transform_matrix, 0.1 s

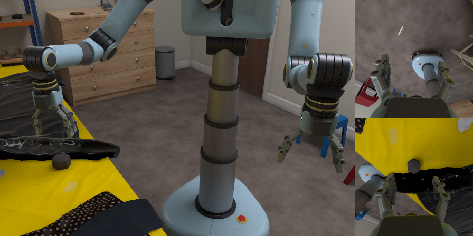R 439 -464 840, 0 1 -100, 16 -99 -1, 85. L 501 241 878, 0 0 -100, 0 -100 0, 104. Camera 1151 78 1304, -87 -20 -45, -22 97 0
right matrix: 0.987 0.158 -0.004 0.439 0.158 -0.987 0.006 -0.464 -0.003 -0.007 -1.000 0.840; gripper: 0.085
left matrix: 1.000 0.002 0.001 0.501 0.002 -1.000 0.000 0.241 0.001 0.000 -1.000 0.878; gripper: 0.104

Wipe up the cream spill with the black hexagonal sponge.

done
